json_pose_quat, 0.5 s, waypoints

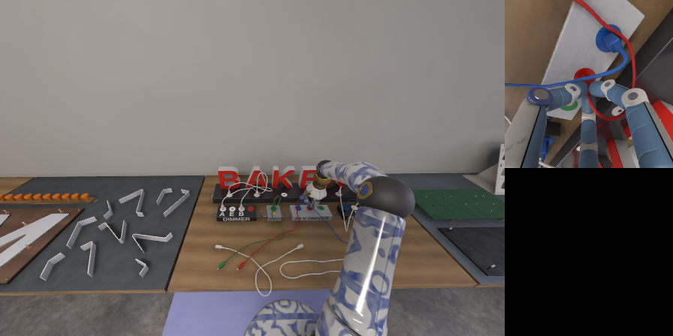R 618 -162 73, 18 -1 -98, 98 -2 18, 3, tips 0 -9 145, 8 5 146, -9 5 146. Base. Camera 28 149 715, 82 -2 -58, -2 -100 0
{"arm": {"position": [0.618, -0.162, 0.073], "rotation": [0.067, 0.712, 0.697, 0.060], "gripper": 0.003, "thumb": [0.000, -0.009, 0.145], "index": [0.008, 0.005, 0.146], "middle": [-0.009, 0.005, 0.146]}, "base": [0.000, 0.000, 0.000]}

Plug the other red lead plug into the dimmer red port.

{"arm": {"position": [0.618, -0.161, 0.076], "rotation": [0.067, 0.711, 0.697, 0.060], "gripper": 0.026, "thumb": [0.000, -0.021, 0.146], "index": [0.019, 0.011, 0.146], "middle": [-0.018, 0.011, 0.146]}}
